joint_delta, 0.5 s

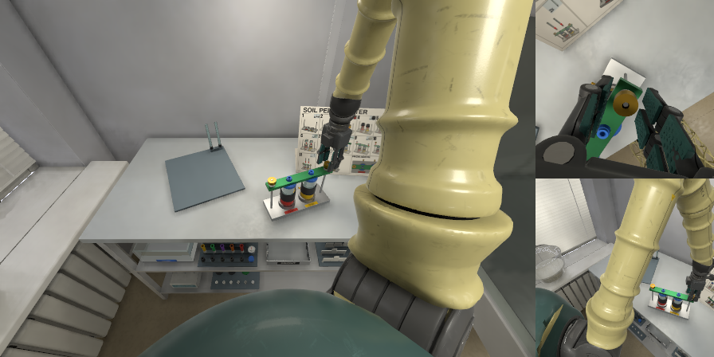R joints 158 19 -43 125 6 -26 43, 436 -597 192, 0 1 -100, -100 8 0, 41. Torso joints 705. Head -39 45. Camera 114 -51 706, 55 -44 -71, -63 -78 0

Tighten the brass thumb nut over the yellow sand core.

R572576536498237480142500 E501500
